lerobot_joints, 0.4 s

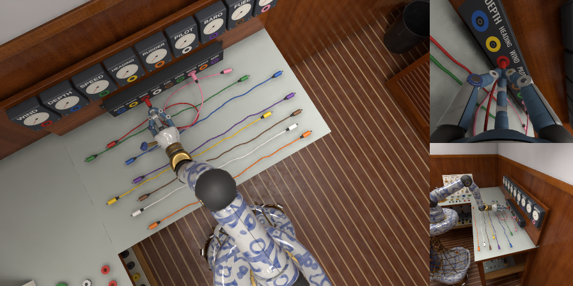R joints -6 60 7 107 10 -69 50, 719 87 913, 99 1 -16, 9 -85 52, 0, tips 0 -6 148, 3 3 148, -6 5 148. Torso joints 562. Base. Camera 342 50 2018, 16 -9 -98, -50 -87 0
{"j1.pos": -6.1, "j2.pos": 60.3, "j3.pos": 6.6, "j4.pos": 106.6, "j5.pos": 10.1, "j6.pos": -68.9, "j7.pos": 50.4, "grip.pos": 0, "thumb_x.pos": 0.0, "thumb_y.pos": -6.4, "thumb_z.pos": 147.7, "index_x.pos": 3.3, "index_y.pos": 2.7, "index_z.pos": 147.9, "middle_x.pos": -6.3, "middle_y.pos": 4.8, "middle_z.pos": 148.0, "t1.pos": 562.1, "forward.pos": 0.0, "left.pos": 0.0, "turn_left.pos": 0.0}

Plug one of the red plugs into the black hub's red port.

{"j1.pos": -6.5, "j2.pos": 63.9, "j3.pos": 6.2, "j4.pos": 102.5, "j5.pos": 10.2, "j6.pos": -72.2, "j7.pos": 50.2, "grip.pos": 48, "thumb_x.pos": 0.0, "thumb_y.pos": 34.7, "thumb_z.pos": 110.3, "index_x.pos": -41.1, "index_y.pos": -23.4, "index_z.pos": 87.7, "middle_x.pos": 38.0, "middle_y.pos": -22.3, "middle_z.pos": 89.0, "t1.pos": 562.1, "forward.pos": 0.0, "left.pos": 0.0, "turn_left.pos": 0.0}
